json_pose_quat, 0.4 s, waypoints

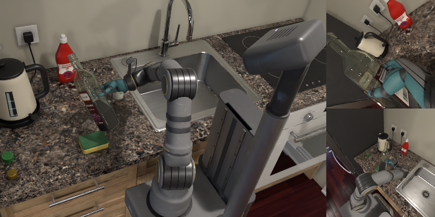R 169 -380 193, 92 40 0, 32 -73 -60, 55, tips 12 7 105, 18 75 106, 3 76 105. Camera 478 542 1056, -39 -62 -68, -89 45 10
{"arm": {"position": [0.169, -0.380, 0.193], "rotation": [0.357, -0.701, 0.085, -0.612], "gripper": 0.055, "thumb": [0.012, 0.007, 0.105], "index": [0.018, 0.075, 0.106], "middle": [0.003, 0.076, 0.105]}}

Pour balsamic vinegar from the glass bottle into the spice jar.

{"arm": {"position": [0.099, -0.378, 0.178], "rotation": [0.428, -0.667, 0.234, -0.563], "gripper": 0.040, "thumb": [0.020, 0.042, 0.097], "index": [0.017, 0.048, 0.102], "middle": [0.003, 0.065, 0.103]}}
